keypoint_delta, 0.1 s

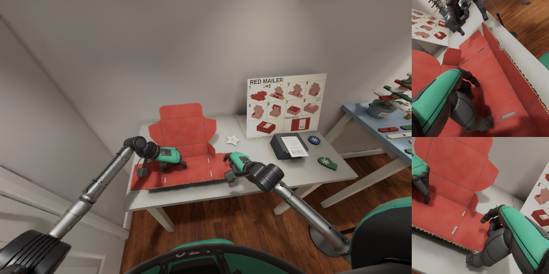R 91 542 304, -28 96 9, -12 -13 98, 51, tips 15 2 124, 15 92 125, 6 44 74, -10 40 66, -22 39 60. L -135 591 332, 0 100 1, -97 0 -24, 45, tips 14 -6 123, 15 -89 124, 6 -43 74, -10 -40 66, -22 -39 60. Base. Head -8 46. Camera 607, 0 75 67, 100 -1 0

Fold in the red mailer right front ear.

R489507522498501500506500509m500500501r500500500l500500500 L500516502494500496502501498t498500500i499493500m500500500r500500500l500500500 B500500500
